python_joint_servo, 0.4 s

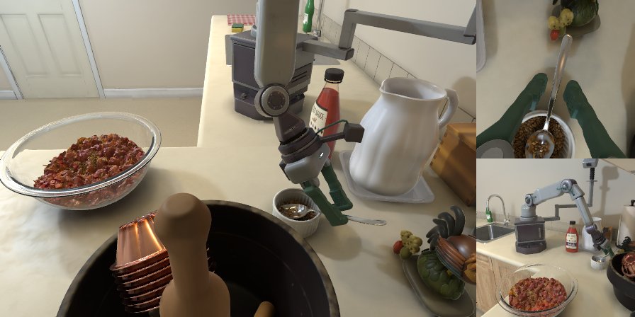R joints -37 69 83 78 36 44, 352 420 66, -13 63 -77, 97 24 3, 24. Camera 732 530 432, -60 -54 -59, -67 74 1
arm.servo_j([-0.641, 1.203, 1.445, 1.356, 0.636, 0.763])
arm.gripper.move(0.024)

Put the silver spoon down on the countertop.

arm.servo_j([-0.646, 1.213, 1.444, 1.379, 0.621, 0.746])
